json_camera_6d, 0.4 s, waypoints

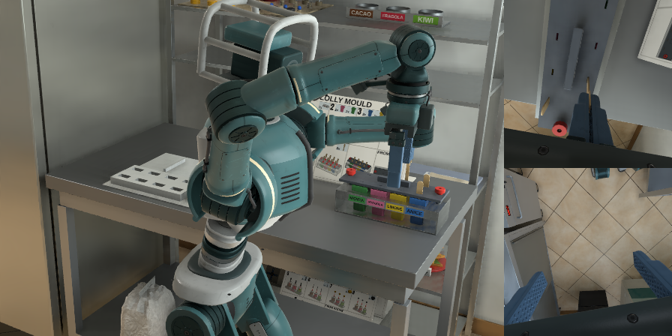R 251 -1 1219, -2 93 37, 33 -34 88, 110. L 472 -38 2147, -2 93 37, 49 -31 81, 1. Base. Camera 930, 2 -93 -36
{"right": {"position": [0.251, -0.001, 1.219], "rotation": [-0.943, -0.139, 0.303, 0.333, -0.339, 0.880], "gripper": 0.110}, "left": {"position": [0.472, -0.038, 2.147], "rotation": [-0.871, -0.194, 0.452, 0.492, -0.311, 0.813], "gripper": 0.001}, "base": [0.000, 0.000, 0.000]}

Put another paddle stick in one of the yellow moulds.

{"right": {"position": [0.251, -0.001, 1.219], "rotation": [-0.943, -0.139, 0.303, 0.333, -0.338, 0.880], "gripper": 0.110}, "left": {"position": [0.471, 0.007, 2.166], "rotation": [-0.871, -0.197, 0.450, 0.491, -0.312, 0.813], "gripper": 0.000}, "base": [0.000, 0.000, 0.000]}
